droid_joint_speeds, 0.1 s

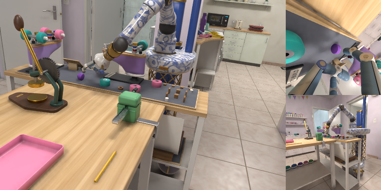R joints -5 55 -31 99 -40 33 113, 488 -319 854, -11 -70 -70, 3 -71 70, 53, tips 0 28 102, 33 19 147, -33 19 147. Torso joints 542. Base. Camera 1567 248 1246, -90 -22 -39, -27 96 10

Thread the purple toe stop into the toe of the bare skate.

[0.02, 0.02, -0.02, 0.02, -0.01, -0.05, 0.01, 0.63, 0.000, 0.000, 0.000, 0.000, 0.000, 0.000, 0.000, 0.000, 0.000, 0.000, 0.000, 0.000, 0.00]
